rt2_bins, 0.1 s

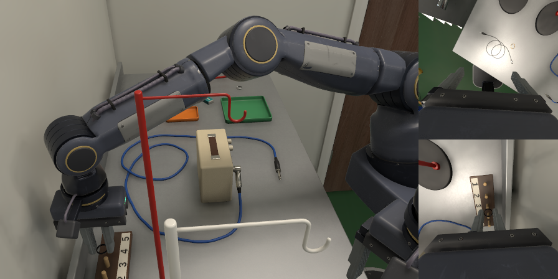R 663 -353 75, 0 0 -100, 86 -52 0, 20. L 443 45 209, 0 0 -100, 0 -100 0, 110. Base. Camera 757 104 623, -47 -65 -60, -81 59 0

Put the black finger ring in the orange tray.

0 121 121 130 128 128 128 223 128 128 128 128 128 128 0 128 128 128
